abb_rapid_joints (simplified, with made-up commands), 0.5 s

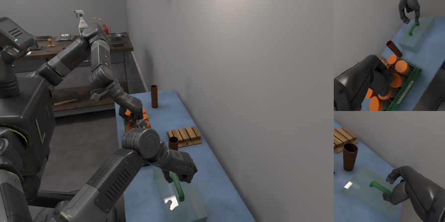R joints 101 67 -81 111 -110 74 -136, 529 -306 137, 0 0 -100, 100 3 0, 34, tips 15 22 124, 24 71 125, 6 71 125, -10 40 66, -21 39 60. L joints 130 22 -104 120 76 -63 81, 426 -30 157, 1 -1 -100, -91 41 -1, 0, tips 21 -44 80, 19 -38 120, 6 -44 74, -10 -40 66, -22 -39 60. Torso joints 192. Base. Camera 398 -666 659, 21 79 -57, 97 -26 0
T_ROB_R: MoveAbsJ [101.4,66.8,-80.6,110.8,-110.0,73.6,-136.1], v10, fine, tool0;
T_ROB_R: g_MoveTo 33.7;
T_ROB_R: Set_thumb [15.0,22.3,124.0];
T_ROB_R: Set_index [23.6,71.0,125.1];
T_ROB_R: Set_middle [6.2,71.1,125.0];
T_ROB_R: Set_ring [-10.0,40.1,66.4];
T_ROB_R: Set_little [-20.9,38.7,59.6];
T_ROB_L: MoveAbsJ [129.8,21.7,-104.2,119.6,76.2,-63.4,80.9], v10, fine, tool0;
T_ROB_L: g_MoveTo 0.0;
T_ROB_L: Set_thumb [21.2,-43.7,80.4];
T_ROB_L: Set_index [19.1,-37.5,119.9];
T_ROB_L: Set_middle [6.2,-43.8,74.3];
T_ROB_L: Set_ring [-10.3,-40.1,66.2];
T_ROB_L: Set_little [-22.5,-39.0,60.1];
Set_torso [191.7];
Set_base [0.0,0.0,0.0];

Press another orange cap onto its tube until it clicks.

T_ROB_R: MoveAbsJ [101.6,66.8,-80.5,110.8,-109.9,73.8,-136.2], v10, fine, tool0;
T_ROB_R: g_MoveTo 34.1;
T_ROB_R: Set_thumb [15.1,22.0,124.1];
T_ROB_R: Set_index [23.6,70.8,125.1];
T_ROB_R: Set_middle [6.1,71.3,125.1];
T_ROB_R: Set_ring [-10.1,40.1,66.6];
T_ROB_R: Set_little [-21.4,39.0,59.7];
T_ROB_L: MoveAbsJ [130.3,21.6,-103.7,119.1,78.1,-64.1,79.5], v10, fine, tool0;
T_ROB_L: Set_thumb [21.7,-43.9,80.4];
T_ROB_L: Set_index [16.2,-52.9,126.4];
T_ROB_L: Set_middle [6.2,-43.8,74.2];
T_ROB_L: Set_ring [-10.3,-40.1,66.1];
T_ROB_L: Set_little [-22.4,-39.0,60.0];
Set_torso [190.9];
Set_base [0.1,-0.1,0.0];
